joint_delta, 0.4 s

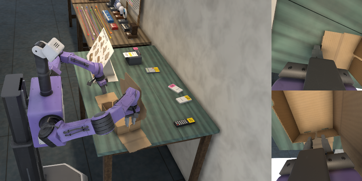R joints 122 25 62 93 -35 -91 -20, 508 -79 79, 1 0 -100, 97 26 1, 33. L joints 132 89 51 134 -69 -98 91, 410 321 27, 25 1 -97, 25 -97 5, 0. Torso joints 601. Base. Camera 177 -1279 1229, 23 78 -59, 97 -23 7

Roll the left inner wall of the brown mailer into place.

R486499494498490509494503 L516452512521491511556500 T499 B500500500
